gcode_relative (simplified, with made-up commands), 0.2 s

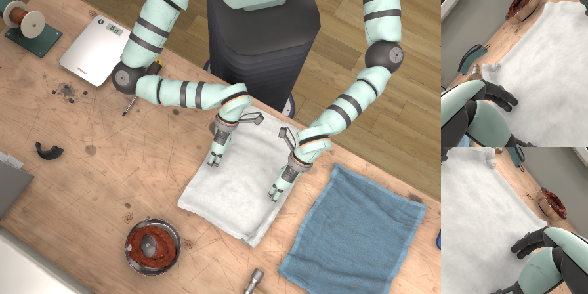R 450 -241 14, 0 0 -100, 75 -66 0, 62, tips 13 2 105, 18 77 106, 3 77 105. L 579 -103 14, -1 -2 -100, -72 69 -1, 63, tips 12 -1 105, 18 -76 105, 3 -77 105. Camera 732 -307 1040, -28 6 -96, 23 97 0

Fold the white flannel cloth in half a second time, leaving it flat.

T1 G91 G1 X-0.9 Y0.5 Z-1.7 A0.0 B0.0 C0.0 S56.2
T1 M100 (thumb) -0.1 3.9 0.0
T1 M100 (index) 0.0 -3.2 0.0
T1 M100 (middle) 0.0 -4.1 -0.1
T2 G91 G1 X-0.5 Y-0.4 Z-2.2 A0.0 B0.0 C0.0 S56.6
T2 M100 (thumb) 0.0 -3.1 0.6
T2 M100 (index) 0.0 5.0 0.0
T2 M100 (middle) 0.0 3.5 -0.7
